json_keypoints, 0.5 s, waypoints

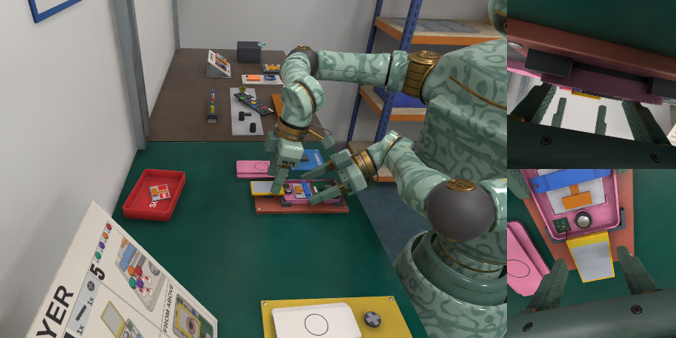R 562 -186 855, 20 -6 -98, 31 95 1, 60. L 477 -157 828, 82 -27 -50, 31 95 0, 80. Base. Camera 890 416 1338, -34 -76 -56, -92 39 4
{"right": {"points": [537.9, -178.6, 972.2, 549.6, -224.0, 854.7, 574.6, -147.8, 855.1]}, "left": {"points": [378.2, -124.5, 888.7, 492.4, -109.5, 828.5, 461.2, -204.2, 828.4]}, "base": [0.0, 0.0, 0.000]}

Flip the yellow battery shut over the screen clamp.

{"right": {"points": [565.4, -187.9, 951.5, 591.8, -237.9, 838.3, 616.7, -161.7, 838.9]}, "left": {"points": [377.8, -125.0, 889.1, 490.4, -114.6, 828.9, 462.4, -199.9, 828.8]}}
